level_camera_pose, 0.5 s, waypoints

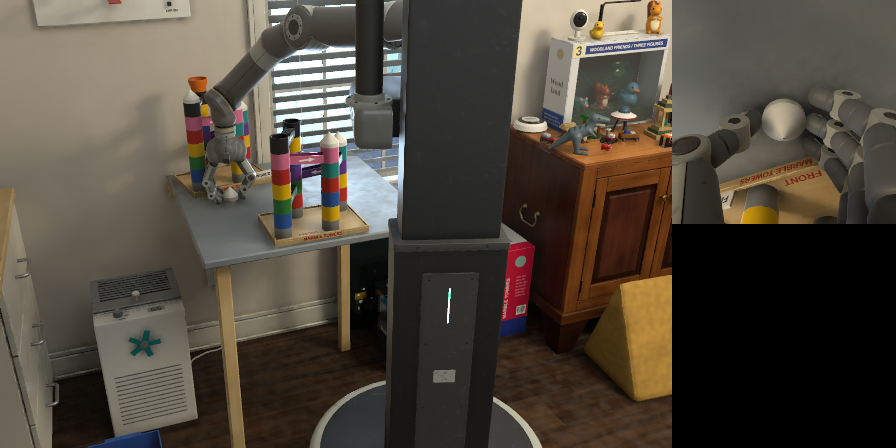R -321 780 1896, 0 100 0, -100 0 -9, 44, tips 0 -35 176, 30 33 178, 0 32 178, -30 32 178. Base. Camera 1526, -1 42 91, 100 1 0
R420695724500600500400500491044t500500500i500500500m500500500r500500500 B500500500

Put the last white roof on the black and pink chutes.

R420686723500600500400500491027t500513497i500493499m500492498r500493498
